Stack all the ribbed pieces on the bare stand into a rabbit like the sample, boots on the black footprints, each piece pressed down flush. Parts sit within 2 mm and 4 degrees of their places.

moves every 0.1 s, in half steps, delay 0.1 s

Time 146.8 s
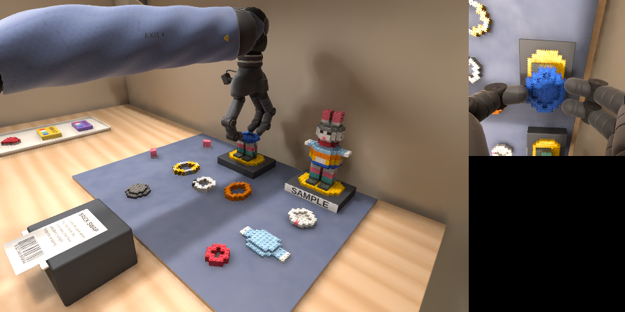C525 R511563421502600501567498574044t500464659i515531659m485531659e426507321

R476468499500484500500
R457468499498466501500t500501500i500503502m500503502
R439478496497452500500t500501499
R431490492497444500500i500502502
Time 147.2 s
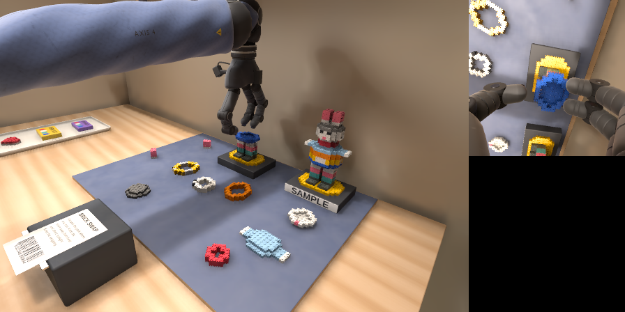C525 R503558420502600501550498587048t500464660i515534661m485534661e420509322

R423510486498440501500m500501501e447520502
R419524484498438501500e444520502
R418540479497436503500e447524492
R419550481497436503500e450524487
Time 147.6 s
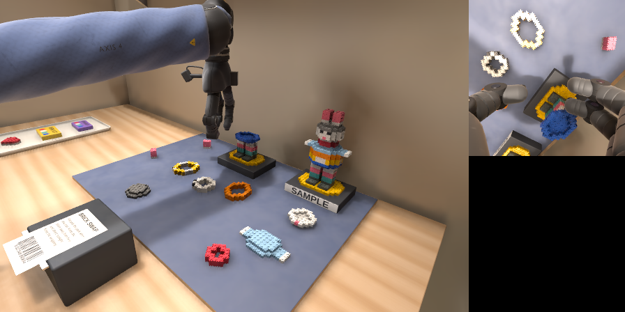C525 R487563417501600501506499600048t500464660i515535661m485535662e406515320

R425554479498440501500
R431554479500442503500
R443546482500450503500
R456536487498460501500
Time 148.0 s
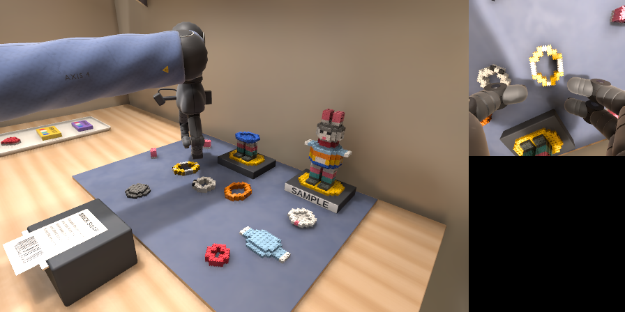C525 R473574412501600501465500594048t500464660i515535661m485535662e397520315

R475520492498476501500
R490504498
hold
hold
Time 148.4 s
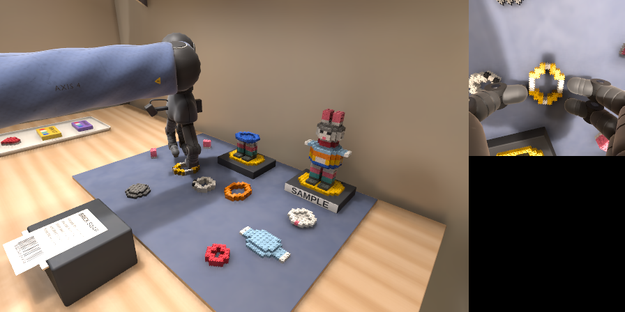C525 R470577411500600500455500589048t500464660i515535661m485535662e395521314

R499510498
R499522498
R500526497
R499520498
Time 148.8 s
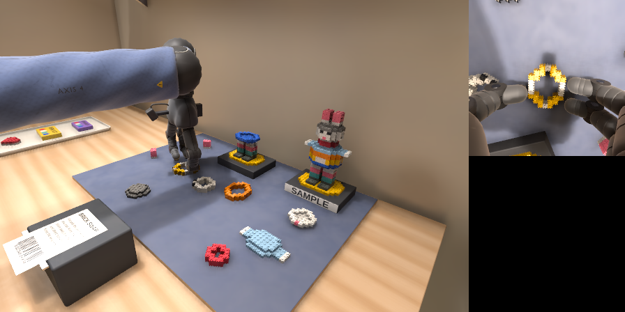C525 R470581411500600500455500589048t500464660i515535661m485535662e398521312

hold
R497500500
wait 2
Rt500504499i500496499m500496499
Rt500505499
